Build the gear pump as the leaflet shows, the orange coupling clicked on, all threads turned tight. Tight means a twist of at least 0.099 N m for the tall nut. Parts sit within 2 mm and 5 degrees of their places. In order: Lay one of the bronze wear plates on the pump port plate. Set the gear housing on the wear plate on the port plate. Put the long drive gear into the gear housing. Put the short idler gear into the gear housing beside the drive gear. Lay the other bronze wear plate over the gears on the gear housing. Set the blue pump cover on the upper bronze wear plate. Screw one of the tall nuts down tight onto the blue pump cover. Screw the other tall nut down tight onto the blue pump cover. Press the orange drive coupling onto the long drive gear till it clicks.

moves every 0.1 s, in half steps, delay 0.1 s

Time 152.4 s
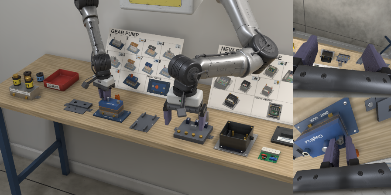C531 R435784728500600500424500565017e418681784 L516702544500600500406500534094e578670595

R507460519500470500500
R515480537500442500500
R521500546500424500500
R524512549500418500500
R524518551500416500500
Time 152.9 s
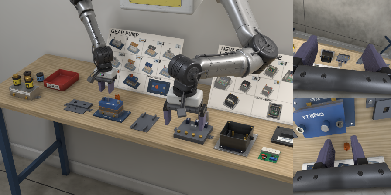C531 R438777734500600500406500535036e410674786 L516702544500600500406500534094e578670595

R523522553500416500500
R521528552500416500500
R522532550500416500500
R523536547500420500500
R521540546502426499500
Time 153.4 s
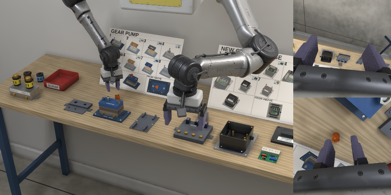C531 R444784747500600500408499461036e403675781 L516702544500600500406500534094e578670595

R513546531502450499500
R507546514499474498500e508530480
R504530505500490500500
hold
hold
